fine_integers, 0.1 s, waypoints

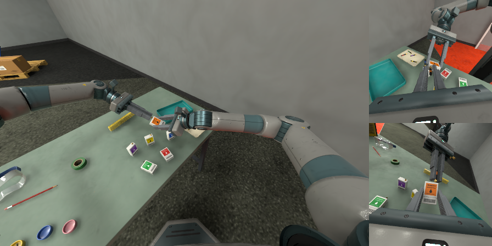R 595 98 157, 43 78 -44, 90 -37 22, 44. L 622 144 182, -23 -84 -49, -97 16 19, 16. Camera 137 -5 611, 70 -5 -71, -7 -100 0
59476,9830,15665,-18695,-14481,-13476,4393,62172,14362,18161,14847,-15611,6501,1596

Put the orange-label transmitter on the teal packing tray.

59491,9857,15658,-18677,-14502,-13462,3394,62234,14076,18033,17789,-11393,3659,1595
